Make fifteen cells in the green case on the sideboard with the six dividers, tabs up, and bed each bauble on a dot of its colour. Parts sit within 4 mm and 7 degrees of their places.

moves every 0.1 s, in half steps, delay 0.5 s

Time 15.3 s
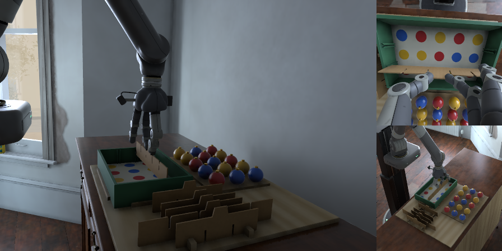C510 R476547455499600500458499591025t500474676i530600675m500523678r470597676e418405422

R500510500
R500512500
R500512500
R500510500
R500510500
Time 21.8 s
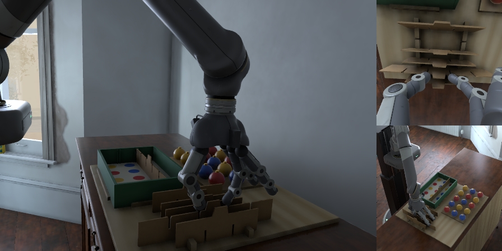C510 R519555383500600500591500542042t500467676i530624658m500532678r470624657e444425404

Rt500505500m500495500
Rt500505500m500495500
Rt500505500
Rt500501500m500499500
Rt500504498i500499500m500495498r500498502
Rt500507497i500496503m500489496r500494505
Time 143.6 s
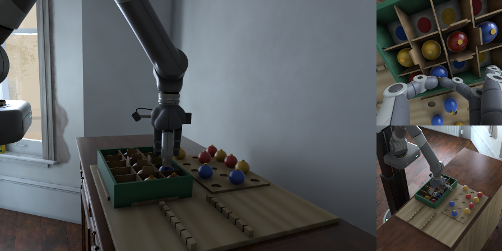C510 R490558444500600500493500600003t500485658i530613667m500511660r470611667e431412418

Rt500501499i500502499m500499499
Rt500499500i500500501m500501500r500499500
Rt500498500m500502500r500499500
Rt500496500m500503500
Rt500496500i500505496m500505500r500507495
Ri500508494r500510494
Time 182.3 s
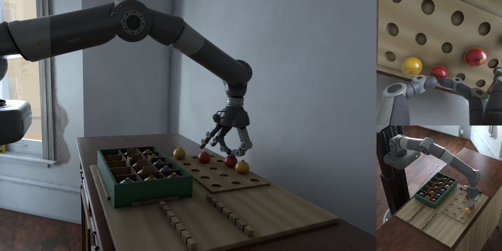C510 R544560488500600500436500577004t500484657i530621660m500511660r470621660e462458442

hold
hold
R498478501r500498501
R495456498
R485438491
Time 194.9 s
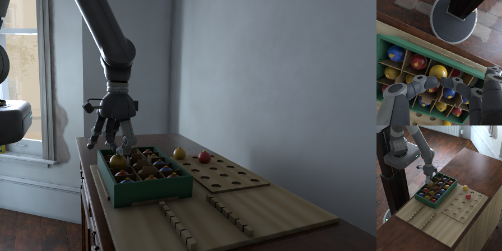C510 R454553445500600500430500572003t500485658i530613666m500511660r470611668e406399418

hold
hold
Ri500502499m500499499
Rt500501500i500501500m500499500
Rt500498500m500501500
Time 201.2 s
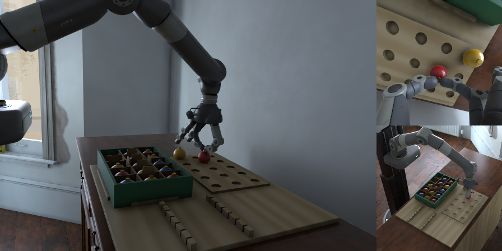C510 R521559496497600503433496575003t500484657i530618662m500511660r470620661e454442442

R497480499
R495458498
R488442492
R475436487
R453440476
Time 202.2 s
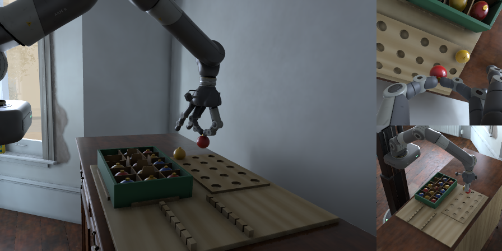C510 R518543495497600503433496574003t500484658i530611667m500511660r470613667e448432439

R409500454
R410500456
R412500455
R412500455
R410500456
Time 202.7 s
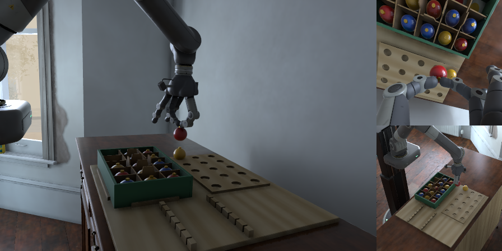C510 R493536482498600503433496574003t500484658i530611667m500511660r470613667e428411427

R412502455
R414510456
R423522461
R450544473
R475560487
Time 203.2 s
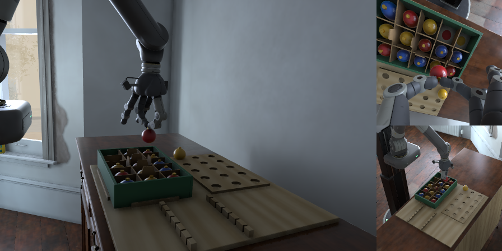C510 R470536471498600503433496574003t500484658i530611667m500511660r470613667e412402423

R491562495
R497556499
R498544501
R500534500
R502526499
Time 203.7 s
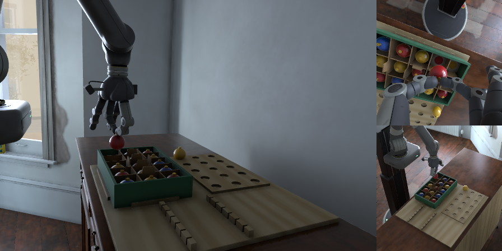C510 R448541460498600503434496575003t500484658i530611667m500511660r470613667e398397421

R500518500
hold
hold
hold
hold
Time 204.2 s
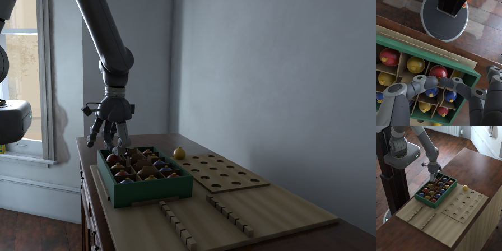C510 R447556459497600503434496575003t500484658i530611667m500511660r470613667e412402423

Rm500498499r500503498
Rt500501500m500499500r500501499
Rt500499500m500501500r500499500
Rt500497500m500502500r500499501
Rt500496500m500504500r500498502
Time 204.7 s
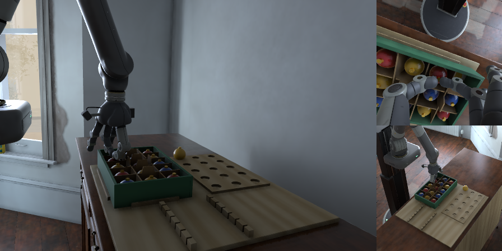C510 R447558459497600503433496575003t500484658i530611667m500511660r470613667e414403424

Ri500506496m500505500r500505497
Ri500509493m500504500r500508494
Ri500510492r500509492
Ri500508494r500506495
R500496500i500505496r500505495
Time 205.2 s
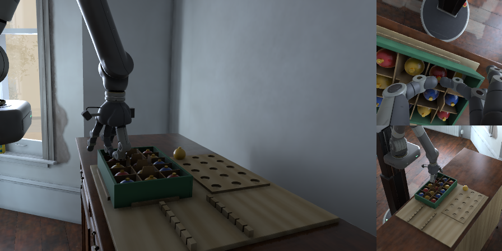C510 R447558459497600503433496575006t500483658i530611667m500512660r470614666e414403424

R500490500
R500478500i500501499r500502498
R503466501
R513456510500498500500r500501499
R525454524
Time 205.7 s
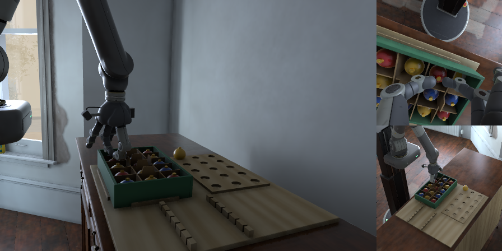C510 R447558459497600503433496575012t500481658i530623658m500517660r470622659e414403424

R547468545
R567484561500498500500
R576496568
R576500568
R574500568500498500500
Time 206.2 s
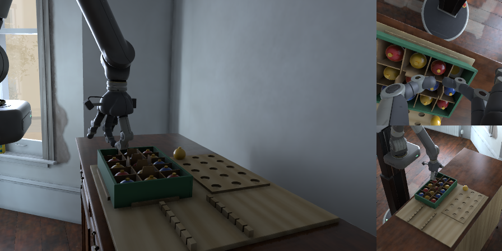C510 R449549461498600503433496574013t500481658i530624657m500517660r470624657e408400422

R575498570
R577500570
R576500568501498497500
R571502566
R564506560
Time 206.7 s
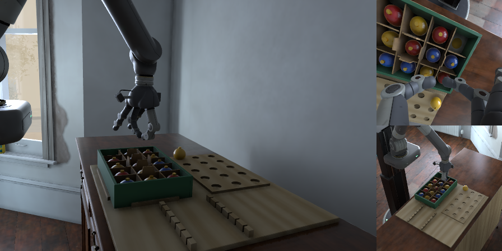C510 R468546478497600503432496573013t500481658i530624657m500517660r470624657e419405426

R556512550502498499500
R544518538
R527520523
R512520512
R502512506
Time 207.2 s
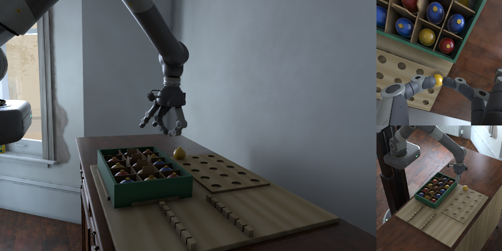C510 R489546497497600503431496572013t500481658i530624657m500517660r470624657e435418436

hold
hold
hold
hold
R501518497
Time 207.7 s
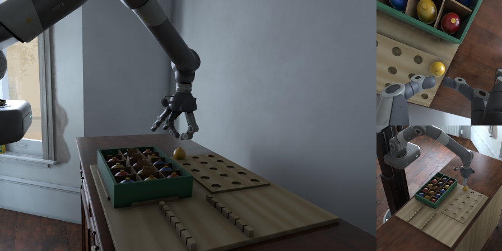C510 R497551505496600503430495571013t500481658i530624657m500517660r470624657e443428442

R501534497
R502536499
R500528500
R497520499
R500512500
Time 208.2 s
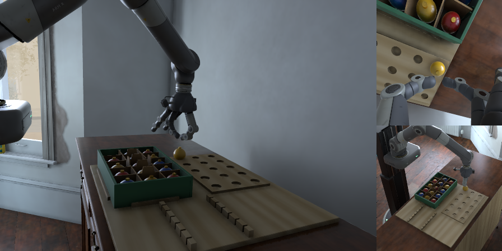C510 R498552505497600504430495571013t500481658i530624657m500517660r470624657e443428442

R502506499
R500502500
hold
Rt500504500m500495500
Rt500505500
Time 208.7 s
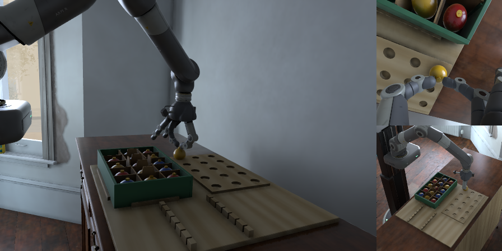C510 R498560505497600503430495571013t500481658i530624657m500517660r470624657e446432444

Rm500495500
Rt500504500m500495499
Rt500499500m500499499
Rt500500499i500496503m500497498r500497503
Ri500493506r500495504
R500496500t500502499i500492506m500497499r500494505
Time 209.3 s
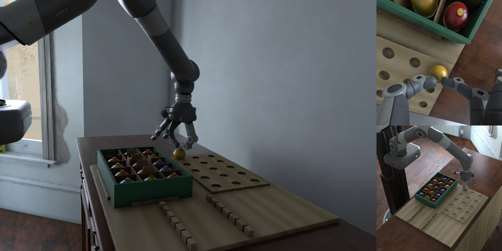C510 R498560505497600503430495571006t500484658i530624657m500513660r470624657e446432444

R500488500i500493505r500493506
R500474500i500493505
R500466500r500494505
R499476498i500496503r500495504
hold
hold
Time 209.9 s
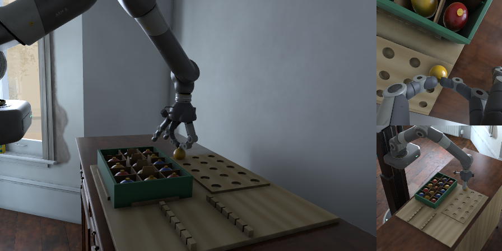C510 R498559505497600503430495571003t500484658i530617663m500511660r470619661e446431444

Rr500500499
R500496500
R500478500r500499500
R497458497
R485440491
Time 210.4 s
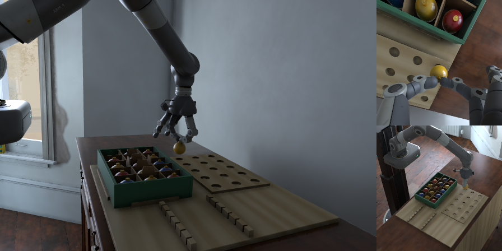C510 R498554505497600503430495571003t500484658i530611667m500511660r470613667e444429443

R470432485
R445442473
R426458459
R414476451
R409492449
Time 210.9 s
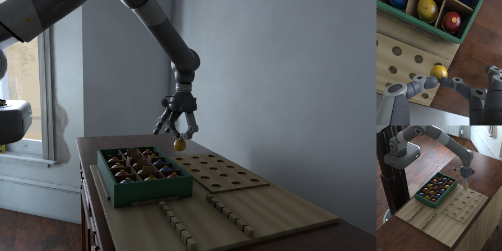C510 R497549505497600503430495571003t500484658i530611668m500511660r470611667e442426442

R407500450
R407502450
R407500450
R407500450
R410506451
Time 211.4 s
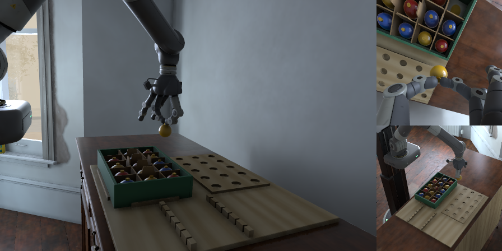C510 R481536496498600504430496571003t500484658i530611668m500511660r470611667e427411433

R418518454
R440540467
R465560480
R486564493
R497558499
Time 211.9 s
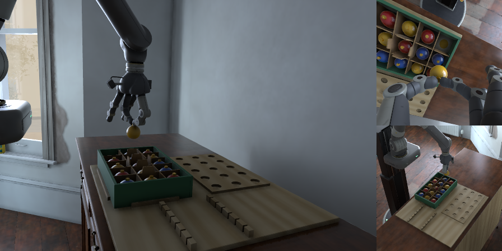C510 R455536482498600504430496571003t500484658i530611668m500511660r470611667e406400426

R498548501
R499538498
R500528500
R500518500
hold
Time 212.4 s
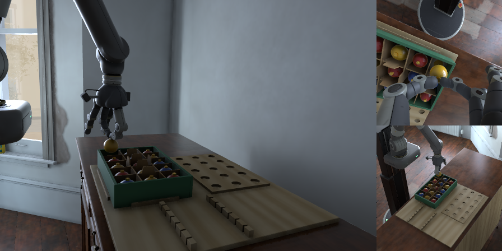C510 R441548474497600503430495572003t500484658i530611668m500511660r470611667e405399427

hold
hold
R500500500m500499500
Rt500501500m500499500
Rt500498500m500502500
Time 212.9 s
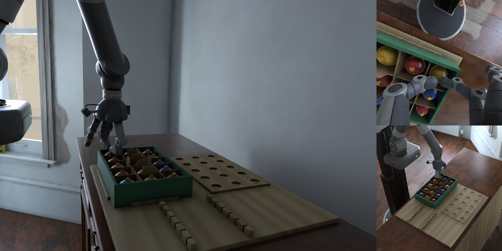C510 R441558474497600503430495571003t500484658i530611668m500511660r470611667e414404431

Rt500496500m500503500
Ri500502499m500506500r500502499
Ri500508495r500508495
Ri500510492r500510493
Ri500509493r500509493
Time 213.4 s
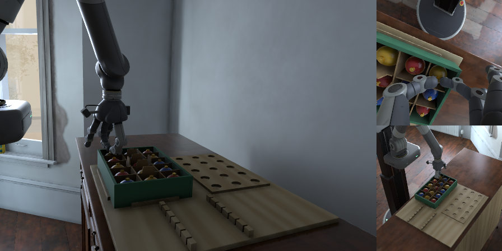C510 R441558474497600503430495571003t500485658i530611668m500511660r470611667e414404431

R500498500i500505496r500506495
R500494500
R500486500i500504496r500502498
R500474500
R500458500t500492501i500504496m500508500r500501499
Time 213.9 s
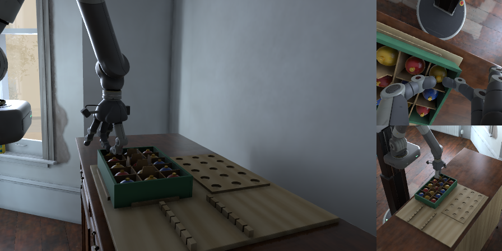C510 R441558474497600503430495571012t500481658i530619662m500517660r470618663e414404431

R499444498t500483502i500503497m500517500r500503497
R505430496497506499500t500480506m500522508
R511418491497514499500t500482509m500516509
R525416483498516501500t500489507i500503497
R541422470498518501500m500503502
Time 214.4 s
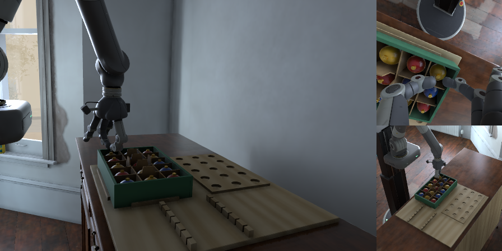C510 R441554474497600503430495571013t500481657i530621661m500517660r470622659e409401428

R556434459498520501500i500503497
R567444452497518499500t500499501i500503497
R569450452497518499500t500500499i500503497
R564454451497518499500i500503497
R558460456496516500500i500503497
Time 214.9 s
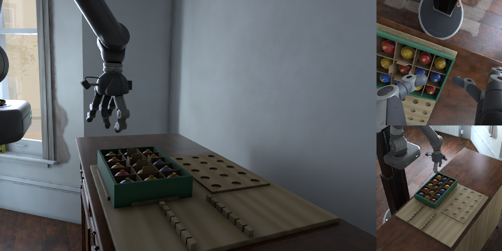C510 R444535472499600503436497577057t500459665i530620661m500540669r470622659e392396424

R548466465496514500500
R539474473497510499500i500505496
R526482480499506498500i500506495
R516488487499504498500
Ri500505496
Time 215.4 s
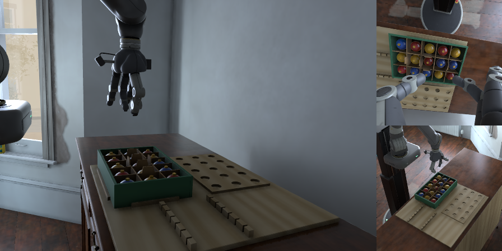C510 R462518458500600502452499588060t500457667i530616664m500541669r470622659e388395421

Ri500505496
Ri500505496
Ri500504496
R500500500
Ri500503497
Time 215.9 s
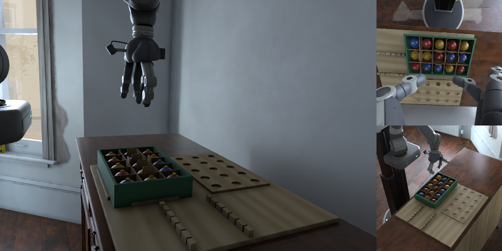C510 R470512452500600500458500591060t500457666i530618663m500541669r470622659e389395420

Ri500503497
hold
hold
hold
Ri500503497
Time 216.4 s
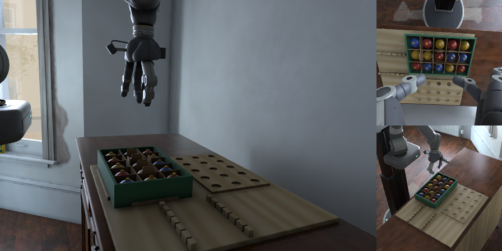C510 R470512452501600500458500591060t500457666i530621660m500541669r470622659e389395420

hold
hold
Ri500503497
hold
Ri500503497
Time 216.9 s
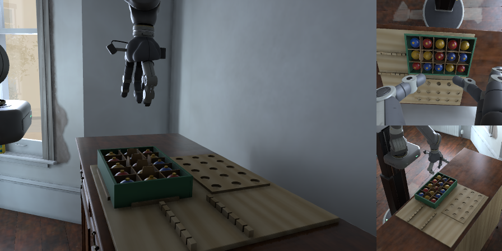C510 R470512452501600500458500591060t500457666i530620661m500541669r470622659e389395420

Ri500503497
Ri500503497
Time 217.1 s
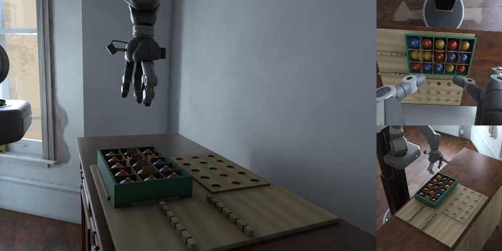C510 R470512452501600500458500591060t500457666i530619662m500541669r470622659e389395420

hold
Ri500505496
hold
hold
Ri500505496
Ri500505496
hold
hold
hold
Ri500502498
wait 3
Ri500503497
done
